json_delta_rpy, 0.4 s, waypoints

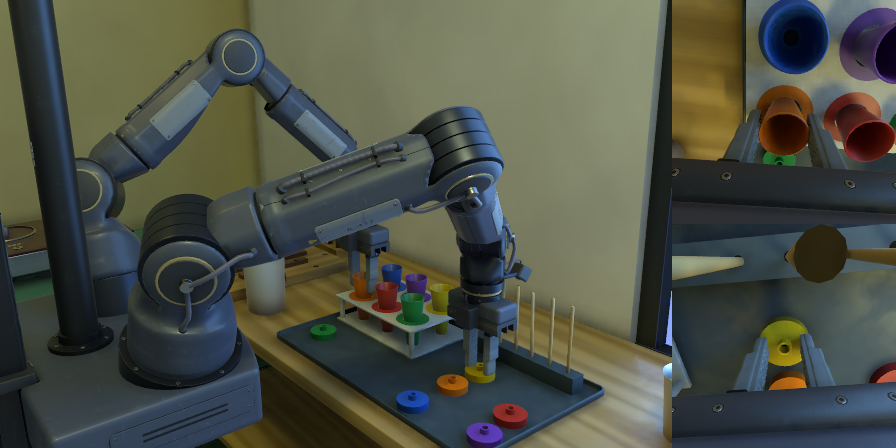R 543 -235 827, 0 0 -100, 0 -100 0, 30. L 532 66 886, 0 0 -100, 0 -100 0, 42. Base. Camera -244 -947 1380, 55 78 -28, 81 -58 -4

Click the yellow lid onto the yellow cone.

{"right": {"position": {"x": -0.4, "y": 0.2, "z": -1.7}, "rotation": {"roll": -0.3, "pitch": 0.0, "yaw": 0.0}, "grip": 0.00}, "left": {"position": {"x": 0.4, "y": -0.1, "z": -0.3}, "grip": 0.57}}
